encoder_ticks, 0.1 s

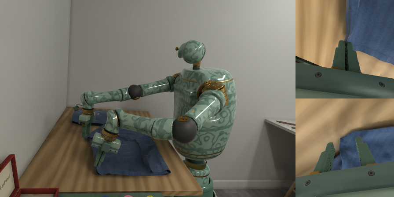R joints 80 -2 -62 29 87 -104 -98, 648 -102 834, 2 -2 -100, -38 -93 1, 42. L joints 74 48 -76 94 87 -89 -17, 574 274 847, 29 1 -96, -96 0 -29, 3. Torso joints 288. Base. Camera 584 1171 1319, -20 -96 -19, -98 19 11
2962,2027,1344,2376,3037,870,930,42,2892,2593,1183,3119,3032,1039,1852,3,288,0,0,2048

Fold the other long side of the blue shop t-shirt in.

2960,2019,1344,2357,3027,888,828,42,2892,2593,1183,3119,3032,1040,1852,1,288,0,0,2048
